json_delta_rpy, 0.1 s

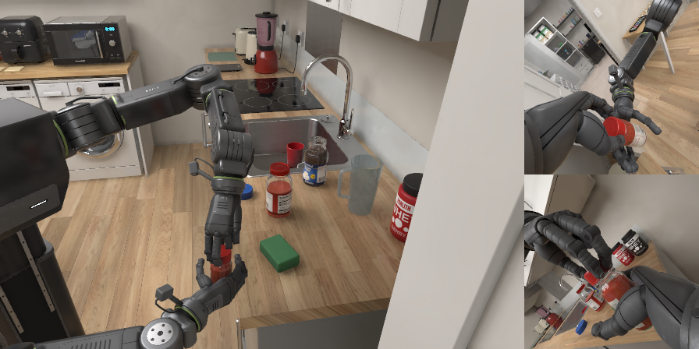R 475 223 134, -67 74 0, 74 67 0, 62, tips 13 2 104, 18 77 105, 4 76 105, -11 77 102, -24 79 90. L 494 205 188, 0 0 -100, -47 88 0, 30, tips 13 -22 104, 20 -62 106, 5 -66 105, -8 -36 47, -18 -35 43. Camera 875 -180 680, -50 70 -51, 81 58 0

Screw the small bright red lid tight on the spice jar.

{"right": {"grip": 0.44, "thumb": {"thumb_x": 1.5, "thumb_y": 12.9, "thumb_z": 0.0}, "index": {"index_x": 0.5, "index_y": -5.4, "index_z": 0.5}, "middle": {"middle_x": -0.5, "middle_y": -4.6, "middle_z": 1.0}, "ring": {"ring_x": -1.0, "ring_y": -6.1, "ring_z": 0.5}, "little": {"little_x": -1.4, "little_y": -6.6, "little_z": 2.0}}, "left": {"grip": 0.18}}
